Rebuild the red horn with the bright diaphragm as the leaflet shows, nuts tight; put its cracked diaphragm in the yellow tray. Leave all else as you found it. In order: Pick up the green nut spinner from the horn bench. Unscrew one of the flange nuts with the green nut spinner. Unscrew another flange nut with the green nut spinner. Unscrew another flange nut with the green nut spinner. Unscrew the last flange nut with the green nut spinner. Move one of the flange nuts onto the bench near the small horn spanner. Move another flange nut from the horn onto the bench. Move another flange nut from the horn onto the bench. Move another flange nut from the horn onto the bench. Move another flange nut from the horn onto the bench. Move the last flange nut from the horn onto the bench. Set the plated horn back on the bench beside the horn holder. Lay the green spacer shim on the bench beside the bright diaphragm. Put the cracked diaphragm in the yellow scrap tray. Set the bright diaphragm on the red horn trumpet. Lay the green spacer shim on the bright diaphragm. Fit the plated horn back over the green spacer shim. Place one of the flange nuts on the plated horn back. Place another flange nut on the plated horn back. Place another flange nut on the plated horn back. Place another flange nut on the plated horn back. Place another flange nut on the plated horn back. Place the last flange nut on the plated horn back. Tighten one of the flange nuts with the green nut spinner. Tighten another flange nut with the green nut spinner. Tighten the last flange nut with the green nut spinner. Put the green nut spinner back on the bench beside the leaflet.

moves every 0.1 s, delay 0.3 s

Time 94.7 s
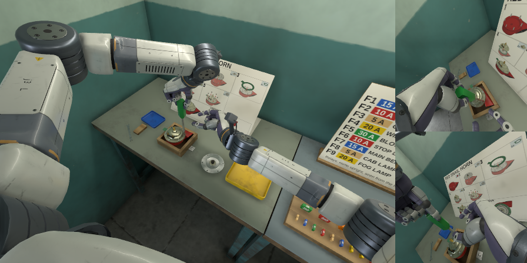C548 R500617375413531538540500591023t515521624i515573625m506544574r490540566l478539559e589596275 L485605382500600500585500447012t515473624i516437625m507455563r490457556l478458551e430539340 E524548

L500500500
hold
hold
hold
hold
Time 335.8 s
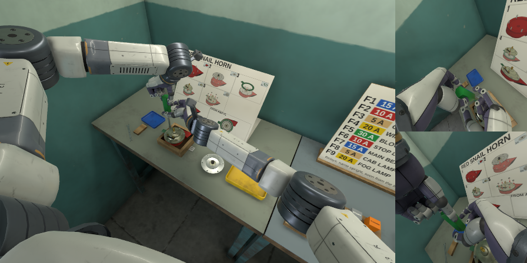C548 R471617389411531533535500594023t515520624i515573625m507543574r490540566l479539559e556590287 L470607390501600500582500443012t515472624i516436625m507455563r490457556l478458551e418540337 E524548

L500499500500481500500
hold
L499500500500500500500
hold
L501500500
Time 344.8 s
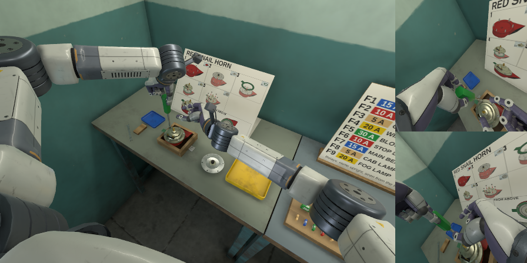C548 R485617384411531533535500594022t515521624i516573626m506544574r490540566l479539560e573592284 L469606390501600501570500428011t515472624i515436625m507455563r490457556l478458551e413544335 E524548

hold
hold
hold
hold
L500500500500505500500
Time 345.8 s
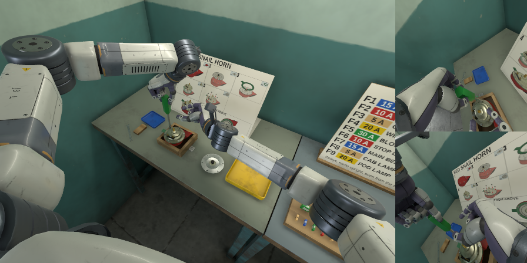C548 R485617384411531533535500594022t515521624i516573626m506544574r490540566l479539560e573592284 L470606389500600500589500455011t515472624i515436625m507455563r490457556l478458551e421545338 E524548

L500497500
L500495500
hold
hold
hold
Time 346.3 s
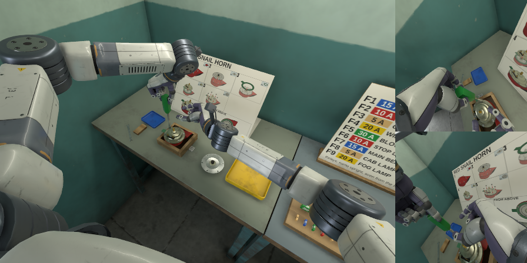C548 R485617384411531533535500594022t515521624i516573626m506544574r490540566l479539560e573592284 L470606389500600500587500450011t515472624i515436625m507455563r490457556l478458551e420544337 E524548

hold
L500500501
L500500500
hold
L501499499
R501500500 L501499500
hold
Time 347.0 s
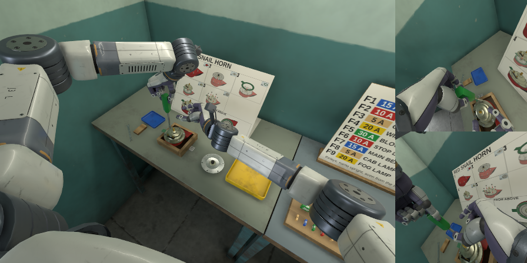C548 R485617384411531533535500594022t515521624i516573626m506544574r490540566l479539560e573592284 L470605390500600500587500450011t515472624i515436625m507455563r490457556l478458551e420544338 E524548

R502500500
R503500500 L499498500
R503500500 L499497500
R503499500 L500495500
R504499500 L500493500500502500500
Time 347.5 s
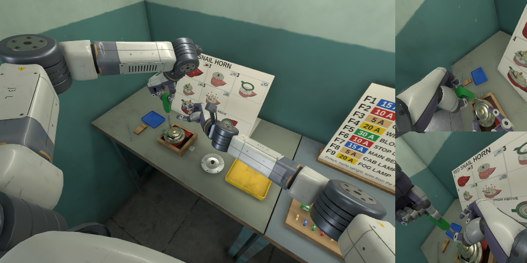C548 R486617384411531533535500594022t515521624i516573626m506544574r490540566l479539560e573592284 L470605390500600500587500450011t515472624i515436625m507455563r490457556l478458551e420544338 E524548

R505500500 L500492501501514500500e489493495
R505501499 L500493503502528499500e476493489
R504500499500501500500 L502496504501543499500e465497483
R504500499 L503498504500553499500e461501479
R504500500 L505499504500558500500e460502476
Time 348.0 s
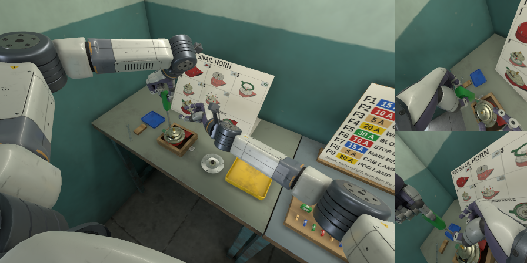C548 R488617384411531533535500594022t515521624i516573626m506544574r490540566l479539560e575592283 L470602390500600501579501439011t515472624i515436625m507455563r490457556l478458551e418543337 E524548

R505500500 L506500503500558500500e462505475
R505500500 L506500502500555499500e471506479
R505500500 L505500502500549499500e480500484
R504500500 L505499502501545499500e487499489
R504500500 L505499502500542499500e494501495
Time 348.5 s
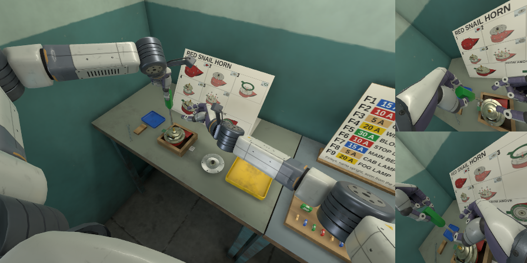C548 R490617384411531534536500593022t515521624i516573626m506544574r490540566l479539560e577592283 L472602392501600500498500400011t515472624i515436625m507455563r490457556l478458551e401543327 E524548

R504500500 L505499502500540499500e500502500
R504500500 L505499502500539499500
R503500500 L505500501500540499500
R503500500 L505500500500541499500e514507512
R503500500 L505500499500544500500e522506517
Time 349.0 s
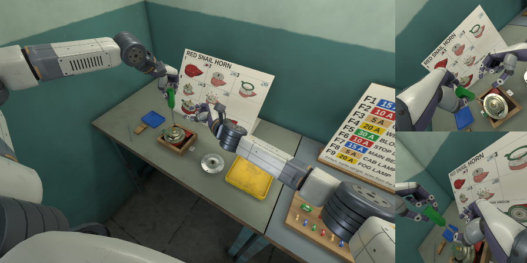C547 R492617384411531534536500593022t515521624i516573626m506544574r490540566l479539560e579592283 L475601393501600499429500430011t515472624i515436625m507455563r490457556l478458551e395543322 E524548

R503500500 L506499499500549500500e531505521
R504500499 L507500498500554500500e541508525
R504500500 L508499498500557499500e552506528
R504500500500501500500 L507501497500559500500e562504528
R503500500 L506501497500560500500
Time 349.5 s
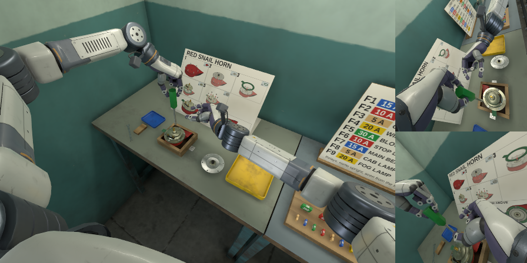C547 R494617384411531534536500593022t515521624i516573626m506544574r490540566l479539560e580591282 L477601393500600498400500500011t515472624i515436625m507455563r490457556l478458551e404546330 E524548

L505501496500559501500
R502500500 L504502496500555501500
Re501500499 L504502495500549502500e555495506
Re501498501 L502502496500540502500e541487502
R499500499 L500500497500530502500e528484499
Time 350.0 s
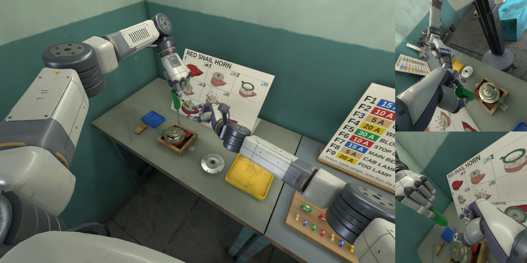C548 R495617384412531535537500593022t515521624i516573626m506544574r490540566l479539560e581592282 L480602391500600499449501586011t515472624i515436625m507455563r490457556l478458551e435549342 E524548

L498500498500517501500
hold
hold
hold
hold
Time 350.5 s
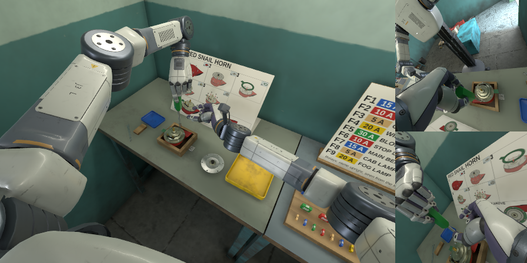C547 R495617384412531535537500593022t515521624i516573626m506544574r490540566l479539560e581591282 L481603389499600499500501600011t515472624i515436625m507455563r490457556l478458551e452545344 E524548

hold
hold
hold
hold
L500501500
R500499499 L500503500
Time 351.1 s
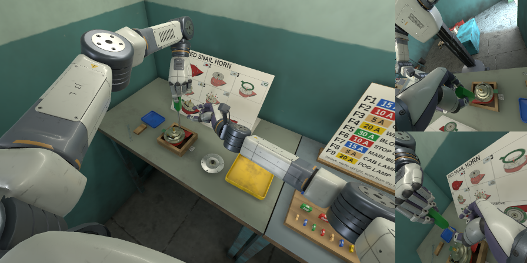C548 R495617384412531535537500593022t515521624i516573626m506544574r490540566l479539560e581591282 L481603389499600499500501600011t515472624i515436625m507455563r490457556l478458551e453545343 E524548

hold
R500500500
hold
hold
hold
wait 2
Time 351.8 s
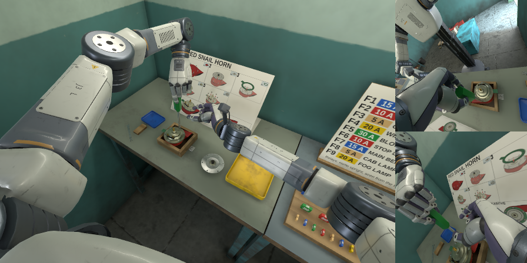C548 R495617384412531535537500593022t515521624i516573626m506544574r490540566l479539560e581591282 L481604390499600499500501600011t515472624i515436625m507455563r490457556l478458551e453545343 E524548

L499500500
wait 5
L500501499
L500503499
L500503500
L499503500
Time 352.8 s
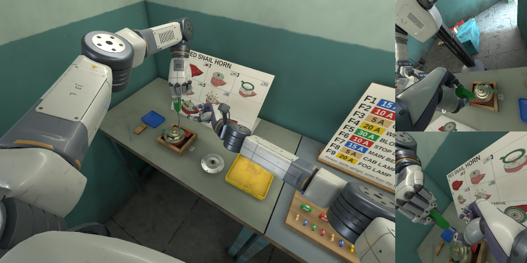C548 R495617384412531535537500593022t515521624i516573626m506544574r490540566l479539560e581591282 L481604390499600499500501600011t515472624i515436625m507455563r490457556l478458551e453545343 E524548

hold
L500501499
hold
hold
hold
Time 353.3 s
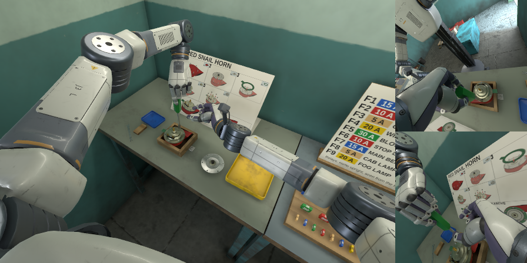C548 R495617384412531535537500593022t515521624i516573626m506544574r490540566l479539560e581591282 L480605389498600499500501600011t515472624i515436625m507455563r490457556l478458551e452546343 E524548

L500500500
L500501500
L500502500
L500502500
hold
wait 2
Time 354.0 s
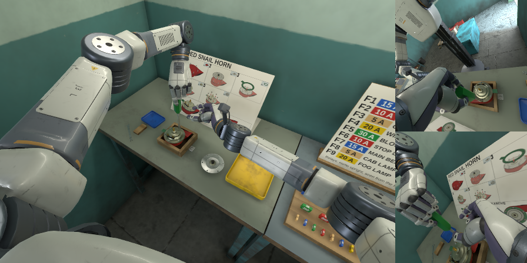C548 R495617384412531535537500593022t515521624i516573626m506544574r490540566l479539560e581591282 L481606389498600499500501600011t515472624i515436625m507455563r490457556l478458551e452546343 E524548

L500500500500490500500t503484496i503516495
L500500500501478500500t503483495i503517494
L499500501501464500500t503482495i503518494e468495499
L499500501501453499500i502519494
L499500501500446499500
L500499500500444499500e436490484
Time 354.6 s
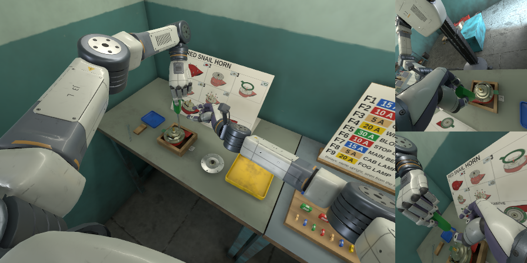C548 R495617384412531535537500593022t515521624i516573626m506544574r490540566l479539560e581591282 L480606389498600499486500599011t516471624i516436625m507455563r490457556l478458551e448547343 E524548

L500500501501444499500
L500500500501445499500
L500500500501445499500e448486474
L499500500501445500500
L499500500501452500500
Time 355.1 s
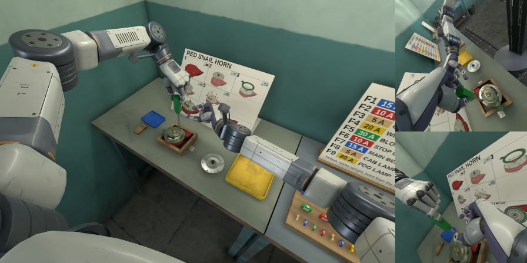C548 R495617384412531535537500593022t515521624i516573626m506544574r490540566l479539560e581591282 L481606390499600499413500550011t516472624i515436625m507455563r490457556l478458551e422542338 E524548

L500500500501458499500
L501500500501462500500e493473489
L500500500500466500500
L500500500500470500500e506473496
L500500500500472500500e505484498
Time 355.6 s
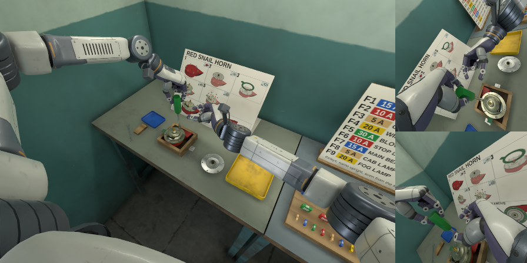C547 R495617384412531535537500593022t515521624i516573626m506544574r490540566l479539560e581591282 L480606390500600500407499464011t516472624i515436625m507455563r490457556l478458551e403535328 E524548

R499500500 L500500500500471500500e503494500
R496500501 L499500500500467500500e501507503
R493500503 L499500501500464500500t501482495e499517505
R491500504 L499500501501461500500e504521509
R485500506 L499500501501454500500e512524514
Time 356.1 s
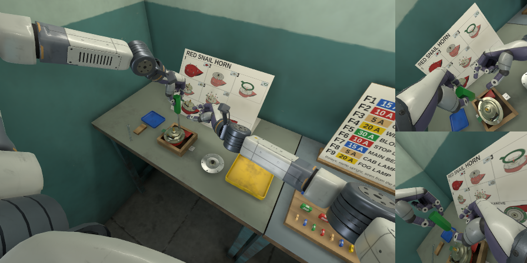C547 R495617384412531535537500593022t515521624i516573626m506544574r490540566l479539560e581591282 L480606390500600500439499421011t516472624i515436625m507455563r490457556l478458551e404525326 E524548

R480500508 L499500501500448500500
R477500509 L500500500500446500500
R478500509 L500500500500445500500
R483500507 L500500499500445501500e547499519
R489500505 L500500499499444501500e550499517
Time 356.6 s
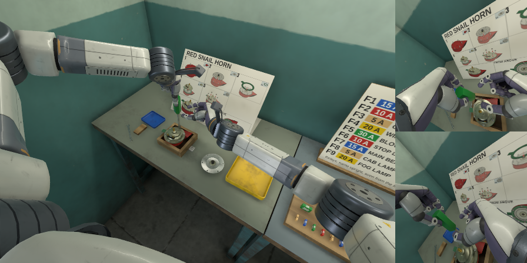C547 R489617386411531535537500593022t515521624i516573626m506544574r490540566l479539560e574591284 L480606390500600500510500400011t515472624i515437625m507455563r490457556l478458551e409534331 E524548

R495500502 L501500499499445501500e548499513
L502500499500445500500
L501500499500445500500
L501500499500451500500e531513506
L500500499499471500500
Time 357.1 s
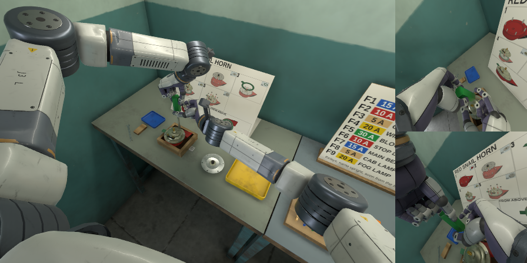C548 R481617389412531535537500593022t515521624i516573626m506544574r490540566l479539560e566591286 L479606390500600500588500452011t515472624i515437625m507455563r490457556l478458551e432534340 E524548

hold
L499499500500499500500
L500500500
Rt500502500i499497500 Lt502483495i503516494
Rt500505500i499495500 Lt501493498i501507498
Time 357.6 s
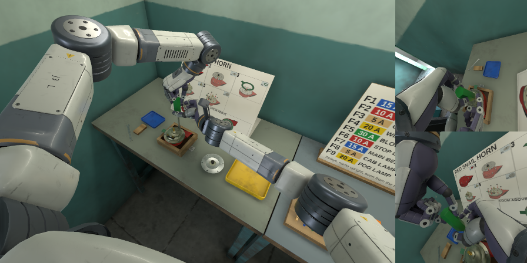C548 R481617389412531535537500593022t515521624i516573626m506544574r490540566l479539560e565591286 L480606389500600500599500516011t515472624i515437625m507455563r490457556l478458551e444538342 E524548

Ri500494500 Lt500501500i500499500
Rt500504500i500494500 Lt500503500i499498500
Rt500504500i500494500 Lt500504500i500496500
Ri500494500 Lt500508500i500491500m500501504r500501502l500501501
Rt500501500i500498499 Lt500506500m500501507r500502506l501502505
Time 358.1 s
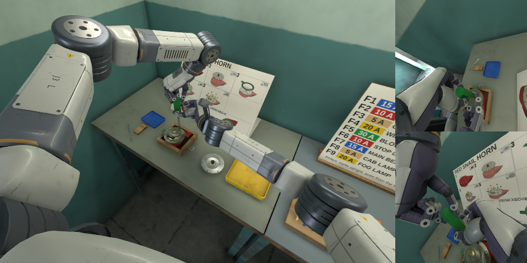C548 R481617389412531535537500593017t515525624i515569626m506544574r490540566l479539560e566591286 L480606389500600500599500515012t515473624i515436625m507455563r490457556l478458551e444538343 E524548

Rt500504499i501494498l500500499 Lt500503500i500495500m499501507r500501504l500501504
Rt501509498i502490497m500500497r500500497l501500498 Lm499500506r500503504l500501503
Rt501514496i502487496l501500497 Lm500500504r500502504l500500502
Rm500500497r500500497 Lm500500503
Rm500500497r500500497l501500497 Ll501500502
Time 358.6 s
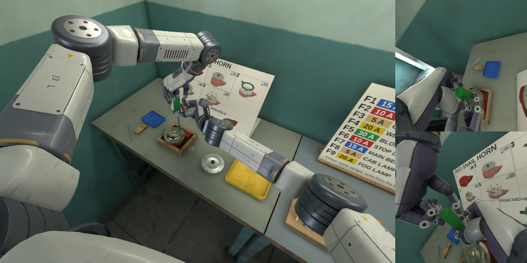C548 R481617389412531535537500593012t515526624i515564625m506544574r490540566l478539560e566591286 L480606389500600500599500515024t515480624i515426625m507457569r490458560l478460555e444538343 E524548

Rm500500497r500500497 Lr500500502
Rm500500497r500500497l501500498 L500500500500507500500l500500502
Rm500500497r500500497l500500498 L500500500500517500500l500500502
L500500500500532500500r500499501e481489496
R500500499m500500497r500501497l500501498 L500499500500546500500
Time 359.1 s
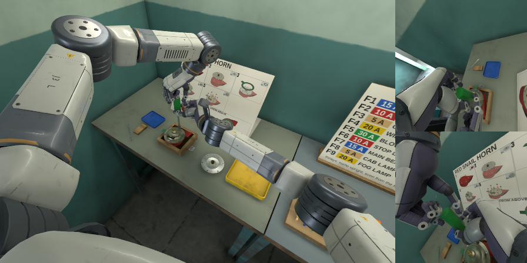C548 R481617389412531535537500593011t515528624i515563625m506544569r490540561l479539555e566591286 L480606389500600500599500515024t515480624i515426625m506457574r490460564l479460557e444538343 E524548

L500499500500554500500e464486491
Rm500500497 L500500500500556500500
R500500500m500501498r499501499l500501499 L501500500500557500500
L501500500500556500500e453498483
L501500500500556499500
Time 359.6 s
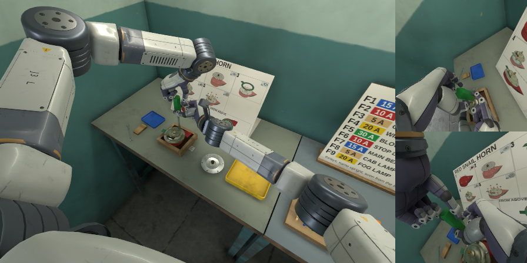C547 R481617389412531535537500593011t515528624i515564625m506544565r490541557l479540552e566591286 L480606390500600500589500455024t515480624i515426625m506457574r490460566l478460559e433534340 E524548

Rr500502499l500501499 L501500500500556499500e456504479
L500500500500553500500
L500500500500549500500
L500500501500545499500
R501500500 L500500501500540499500e485504490
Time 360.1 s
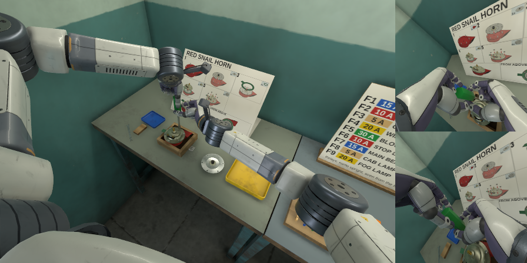C548 R481617389412531535537500593011t515528624i515564625m507545563r490542556l478541551e566591286 L481606389500600500509500400024t515480624i515426625m506457574r490460566l478460559e410533331 E524548

L500500501499536499500
L500500502499534499500
L500500502500535499500e497519501
L500500501501536500500e501524504
L499500500500537500500e505528507
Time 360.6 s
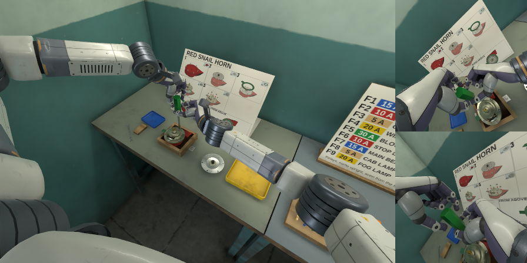C548 R482617389412531535537500593011t515528624i515564625m507545563r490543556l478542551e566591286 L481606389499600500437499423024t515480624i515426625m506457574r490460566l478460559e400536325 E524548

L500500500500542500500e513529512
L500501500500548500500
L501501499500553500500
L501499500500556500500
L501500500500557500500e555505525
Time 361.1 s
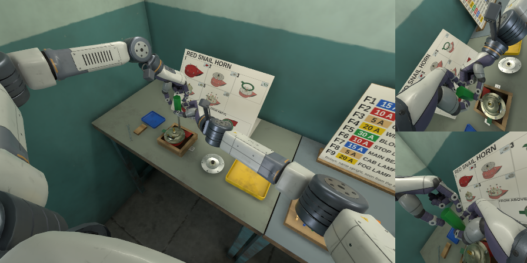C547 R482617389412531535537500593011t515528624i515564625m507545563r490543556l478542551e566591286 L481606390499600500403499477024t515480624i515426625m506457574r490460566l478460559e402548328 E524548

L500500500500557500500e560498522
L500499500500543500500
L500499500500522501500
hold
hold
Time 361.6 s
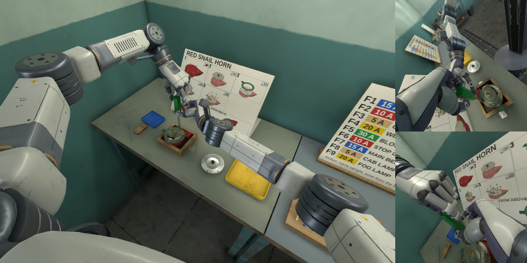C548 R482617389412531535537500593011t515528624i515564625m507545563r490543556l478542551e566591286 L481607389501600500426501567024t515480624i515426625m506457574r490460566l478460559e425553339 E524548

hold
hold
hold
hold
hold
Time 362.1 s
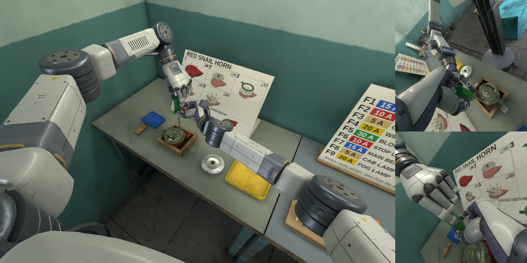C548 R482618389412531535537500593011t515528624i515564625m507545563r490543556l478542551e566592286 L481607389501600500440501580024t515480624i515426625m506457574r490460566l478460559e432553341 E524548

Rt502512497i501489497 L500500501t500499500i500501500
Rt501506499i501495499 Lt500495500i500505500
Rt500499500i500501500
Rt500498500i500502500 Lt500496500i500505500
Rt500496500i500504500 Lt500496500i500505500
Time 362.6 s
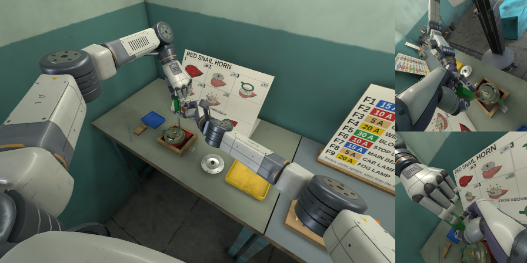C548 R482618389412531535537500593011t515528624i515564625m507545563r490543556l478542551e566591286 L481607389500600500440500580023t515480624i515426625m506457574r490460566l478460559e432553341 E524548

Rt500494500i500507500m500499503r500498502l500499502 Li500505500
Rm500500506r500499504l500499503 Lt500496500i500505500
Rt500497500m500500506r500497504l501497504 Lt500496500i500506500
Rm500500506r500499506l501499505 Lt500498499i500504499
Rm500499505r500500504 Lt501493498i501508497m500500498r500500498l501500499
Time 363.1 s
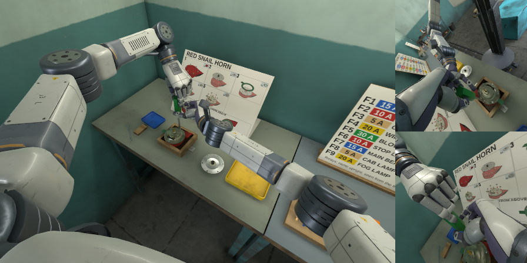C548 R481618389412531535537500593020t515522624i515570625m507544565r490542557l478541552e566591286 L481607389500600500440500580013t515474624i516434626m506457574r490460566l478460559e432553341 E524548

Rm500499504r500500504l500500503 Lt501487497i502512496m500500497r500500497l501500497
Lt501487497m500500497r500500497
Rr500500502l500500502 Lt501486497m500500497r500500497l501500497
Li501512497m500500497r500500497
Rr500500501 Lm500500497r500500497l500500498
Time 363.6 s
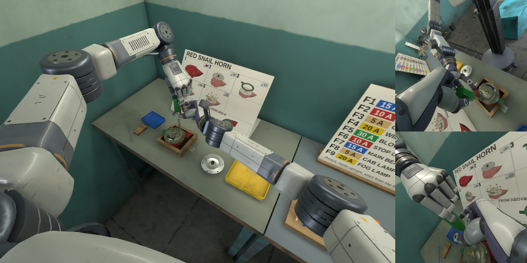C548 R481618389412531535537500593022t515520624i515573625m507543573r490540564l478539558e566591286 L481607389500600500440500580011t515473624i516436625m506457571r490460564l479460557e432553341 E524548

L500500500500494500500t501488497m500500497r500500497l500500498
L500500500500484500500
L499500501500470500500i502513496m500500497r500499497l500499498e466497490
R499500500 L499500501500455500500
L498500501500446500500
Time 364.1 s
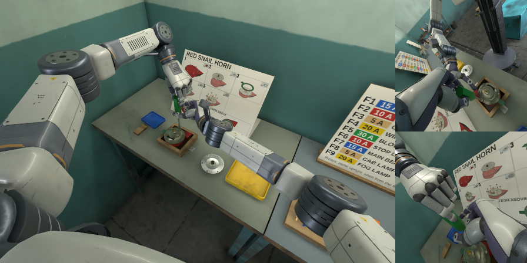C548 R481618389412531535537500593022t515520624i515573625m507543574r490540566l478539559e565591286 L481607389500600500436500577011t515472624i515436626m506457567r490460560l479460554e431553341 E524548

L498500500501443500500m500499498r499499499l500499499e446493474
L499500500501447499500
R500500500 L500500500501452499500e469485479
L500500500500456499500i502512496m500499499r500499499
L500500500500459499500
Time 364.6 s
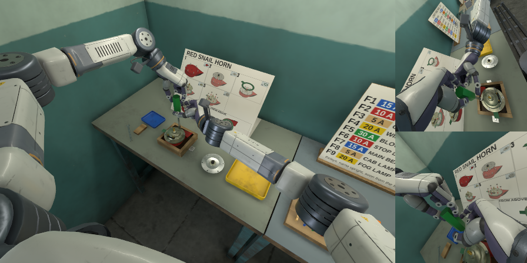C548 R482617389412531535537500593022t515520624i515573625m507543574r490540566l478539559e566591286 L480607390499600500400499504011t515472624i515436625m506456564r490459557l478459552e409550333 E524548

L500500500500461499500
L500500500500463500500
L500500500500462500500
R500500501 L500500501500460500500
L500500501500458500500
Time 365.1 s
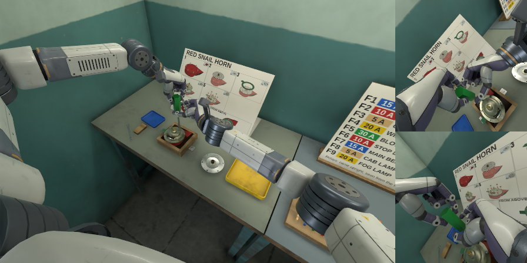C548 R481616389412531535537500593022t515520624i515573625m507543574r490540566l478539559e566590287 L480606390500600500424500435012t515472624i515436625m507455562r490458556l478458551e398543325 E524548

L500500501500452500500
L500500500500446500500
L500500500501443501500
L500500500500443501500
L500500500500443501500e549499523
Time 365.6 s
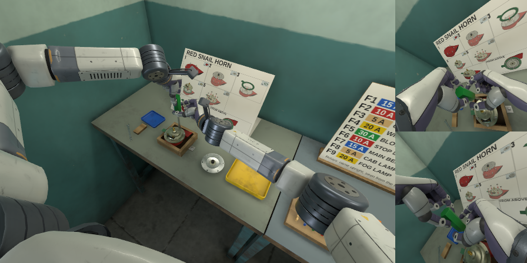C547 R481616389412531535537500593022t515520624i515573625m507543574r490540566l478539559e566590287 L480606390501600499490499401012t515472624i515436625m507455562r490458556l478458551e402541328 E524548

L501500500500442501500
R499500501 L501500499500443501500e550504517
L501501498499442500500e547498512
R500500500 L500500499499443500500e547486508
L501500500499446500500e545484505
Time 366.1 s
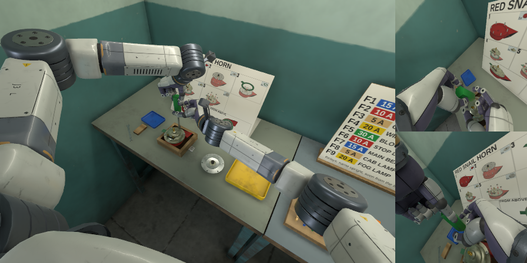C548 R481617389412531535537500593022t515520624i515573625m507543574r490540566l478539559e566591286 L480607390500600501579500438012t515472624i515436625m507455562r490458556l478458551e423542339 E524548

L501499500499466500500
L501499500500486500500
hold
L499500499500500500500
hold
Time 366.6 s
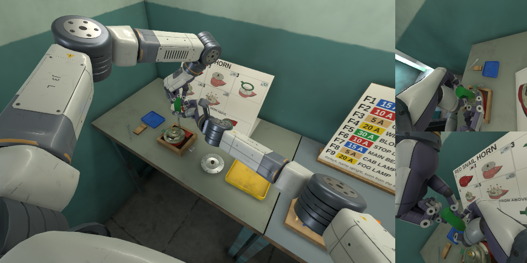C548 R481617389412531535537500593022t515520624i515573625m507543574r490540566l478539559e565591286 L480607389500600500599500514012t515472624i515436625m507455562r490458556l478458551e443538342 E524548

hold
Rt500505500i500495500 Lt502490498i501509498
Lt500497499i500503499
Ri500495500 Lt500501500i500499500
Rt500504500i500495500 Lt500503500i500497500
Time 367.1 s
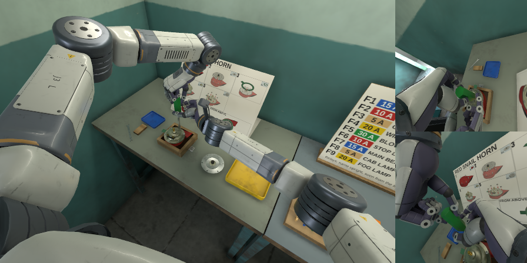C548 R481617389412531535537500593022t515521624i515573625m507543574r490540566l478539559e565591286 L480607389500600500599500515012t515472624i515436625m507455562r490458556l478458551e444539343 E524548

Ri500495500 Lt500505500i500495500
Rt500503500i500495500 Lt500508500i500491500m500501505r500500503l500501502
Rt500501500i500498499 Lt500505500i500494500m500502507r500501504l501502506
Rt501506499i501494498m500500499r500500499l501500499 Lm500501508r500502507
Rt501511497i502489497m500500497r500500497l501500497 Lm500500506l500500502
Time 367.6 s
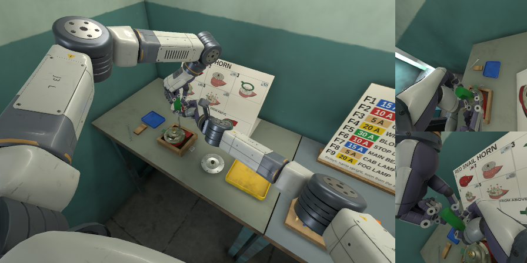C548 R481617389412531535537500593013t515526624i515566626m507543574r490540566l478539559e565591286 L480607389500600500599500515017t514475624i515433625m507455562r490458556l478458551e444539343 E524548

Rt501513497i502488497 Lt501500500m500500505r500501505l500500502
Rt501513497m500500497r500500497l501500497 Lr500500502
Ri501487496m500500497r500500497l501500498 Lr500500502l501501503
Rm500500497l500500498 L500500500500502500500
Rm500500497r500500497l500500498 L500500500500510500500
